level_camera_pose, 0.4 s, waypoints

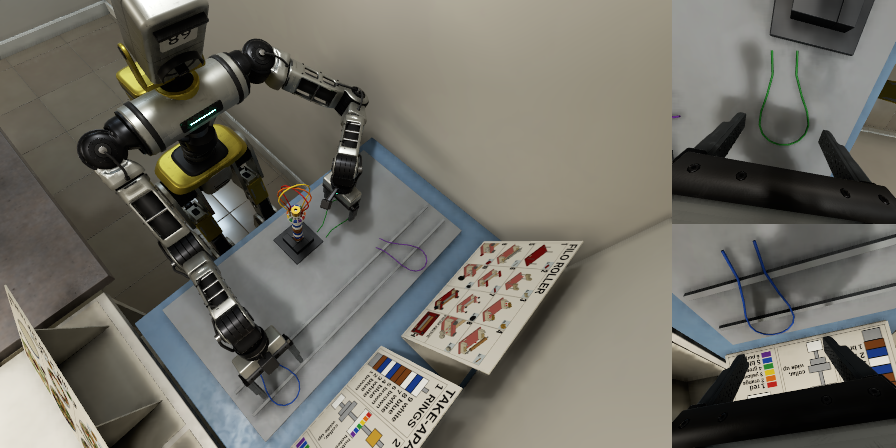R -75 881 31, 39 82 -41, 72 0 70, 100. L 69 922 514, 0 100 1, -69 -1 72, 98. Base. Camera 984, 6 90 44, 100 -6 0
R481720258539582459572500570100 L517730378500600501431499572098 B500500500

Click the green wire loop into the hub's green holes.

R481729252535587465571500571100
